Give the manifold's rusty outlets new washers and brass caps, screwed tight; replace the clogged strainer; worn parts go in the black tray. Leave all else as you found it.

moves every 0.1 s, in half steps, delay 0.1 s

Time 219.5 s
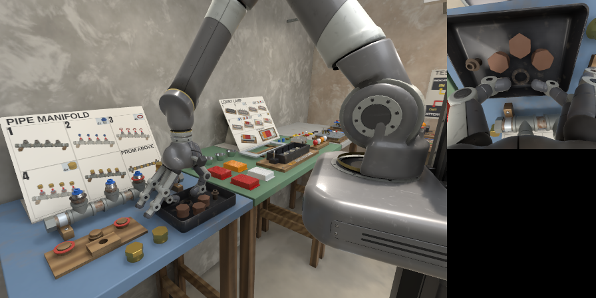C516 R469577408500600500422500437038t500468658i530620661m500529660r470623658e527430393

Rt500501500
R500496500i500505496
R500480500
R496466498500496500500t500499500i500503497m500501500
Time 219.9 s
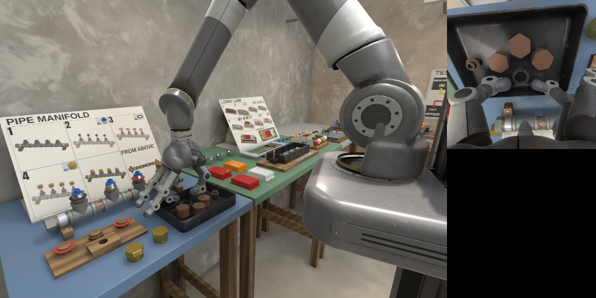C516 R469576408500600500422500437037t500469658i530624658m500529660r470625657e529429393

R481466483500484500500
R461474464500472500500
R438482443500470500500m500501500
R421486430500472500500
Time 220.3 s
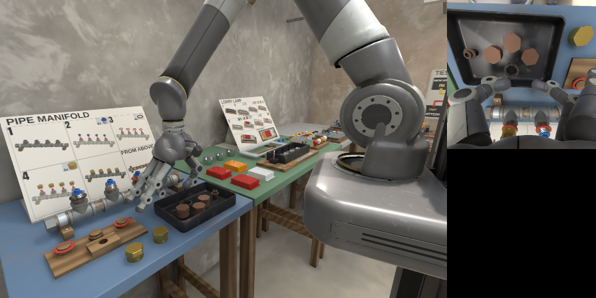C516 R461569400499600500434500425039t500468658i530625657m500530660r470624657e528428390

R413488423500472500500
R411490420500476500500
R411492420500478500500
R411494420500476500500
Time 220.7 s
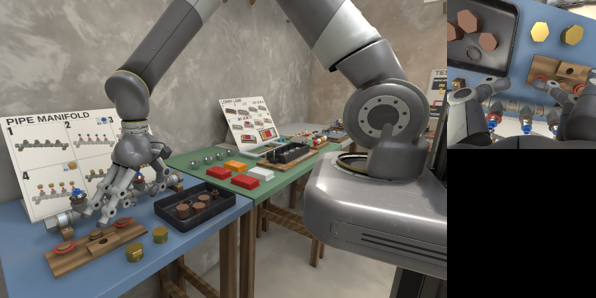C516 R444567385500600500448500415039t500468658i530625657m500530660r470624657e520432387

R411496420500476500500
R412498419498476501500
R417502423499474503500
R425506432499472503500
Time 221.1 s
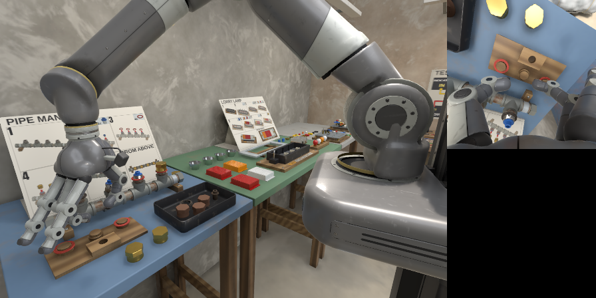C516 R422567365501600500468500405039t500468658i530625657m500530660r470624657e503444381

R444510449501472502500
R464512470501474502500
R483508487499484503500
hold
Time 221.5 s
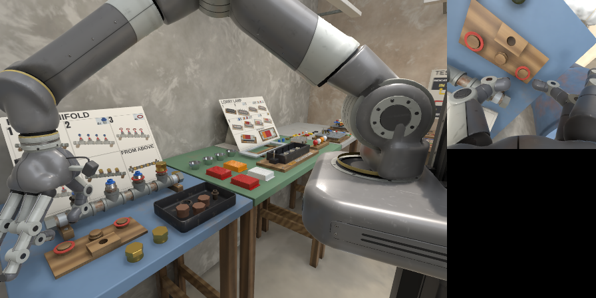C516 R413569358501600500484501401039t500468658i530625657m500530660r470624657e496450378

hold
R500498500
R500502500500500500500
R499516498
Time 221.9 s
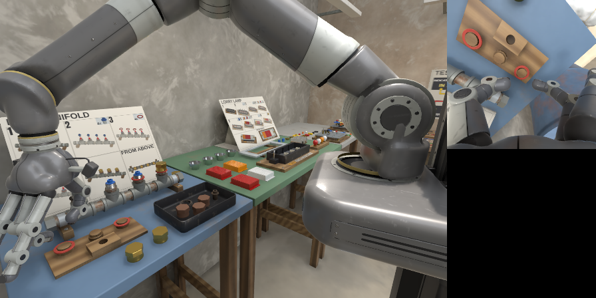C516 R413569357500600500485500401039t500468658i530625657m500530660r470624657e496450378

R499530498
R499534498
R500532500
R500526500
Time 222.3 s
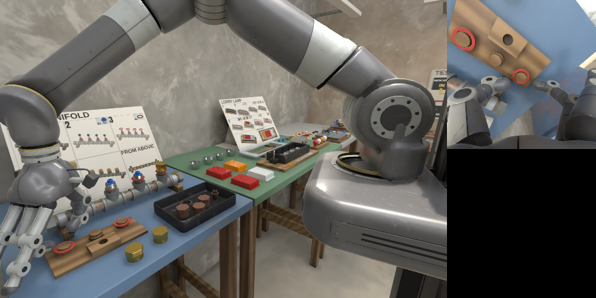C516 R413576357500600500485500401039t500468658i530625657m500530660r470624657e493454378

R500522500
hold
hold
R500498500
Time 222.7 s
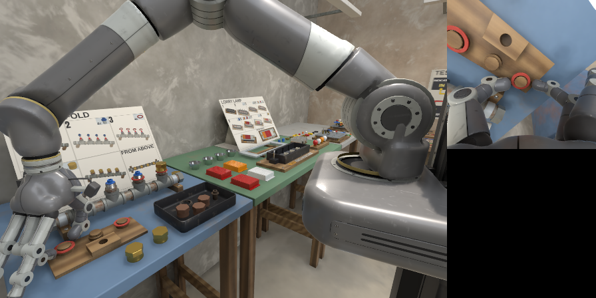C516 R413579357500600500485500401039t500468658i530625657m500530660r470624657e492455378

Rt500506500m500495500
hold
Rm500495500
Rt500503500m500495500
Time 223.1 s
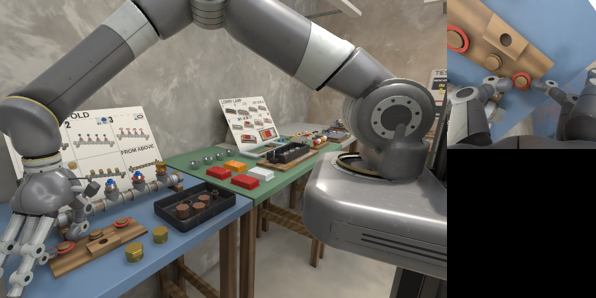C516 R413579357500600500485500401031t500472658i530625657m500526660r470624657e492455378

Rt500498500m500499499
Rt500499499i500496504m500497498r500498502
Rt500500499i500493506m500497498r500496503
R501498502i500493506r500495504
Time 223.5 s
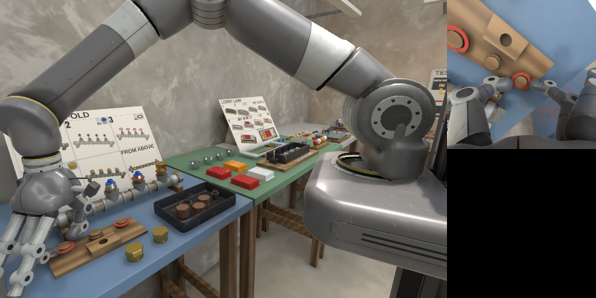C516 R413579357500600500485500401030t500471658i530622659m500524659r470623659e492455378

R501494502i500496503m500498500
R500492500i500496503r500494504
R500488500i500496503r500494505
R500480500i500496503
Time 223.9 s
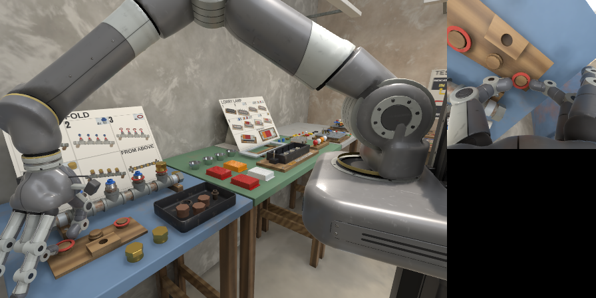C516 R413577357500600500485500401030t500471658i530616664m500524660r470616664e493454378

R502482499
R502490499
R500498500t500502499i500499501m500497499r500501499
hold
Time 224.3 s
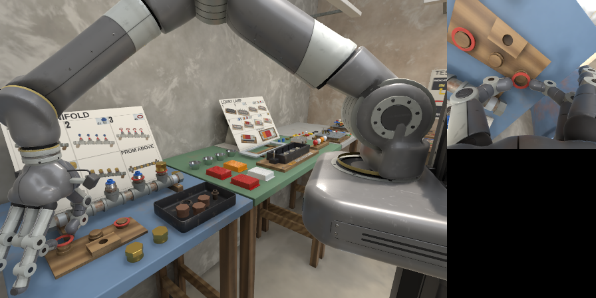C516 R413575357500600500485500401030t500471658i530614666m500524660r470614666e494453378

hold
R499484503500510500500r500499500
R500466509500522500500
R505448525500538500500
R511438547500554500500
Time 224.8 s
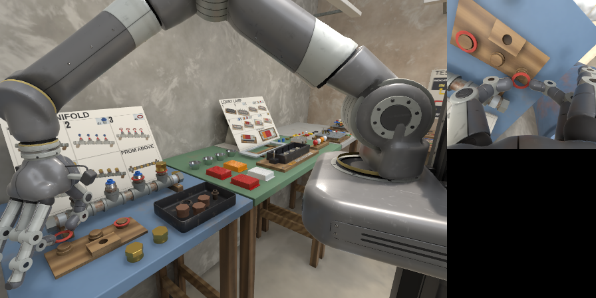C516 R413570358500600500473500404030t500471658i530613666m500524660r470613666e497449378

R512436574500564500500
R517446594499568498500
R518460605499568498500
R519472606499568498500
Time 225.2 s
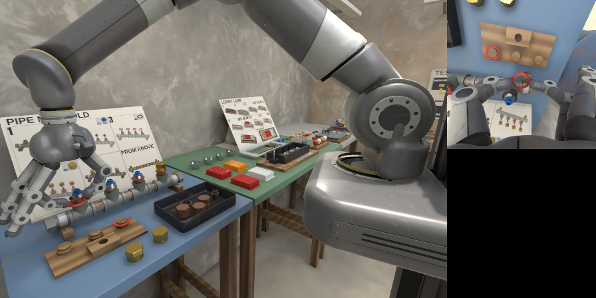C516 R416557376500600500431500428030t500471658i530613666m500524660r470613666e505442381

R518484600500568500500
R514494586500568500500
R510510559502562499500
R505518534502550499500
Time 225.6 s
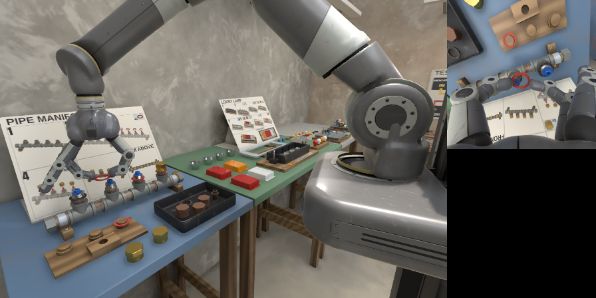C516 R420554396500600500404500472030t500471658i530613666m500524660r470613666e507441385

R502514512502528499500
hold
R499500498500500500500
hold
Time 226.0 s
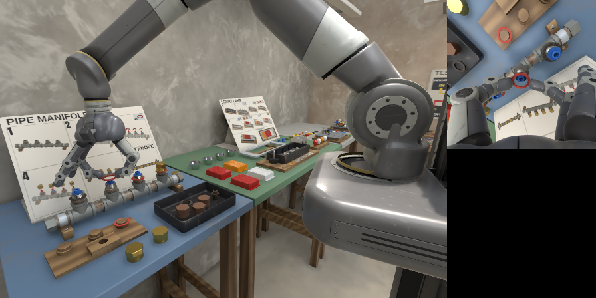C516 R420556399500600500400500490030t500471658i530613666m500524660r470613666e506442384

R500502500
R500508500
R500516500
R500520500
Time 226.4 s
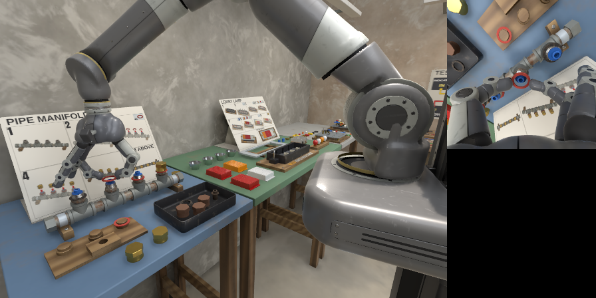C516 R420558399500600500400500490030t500471658i530613666m500524660r470613666e505442385

R501520502
hold
R500504500
hold
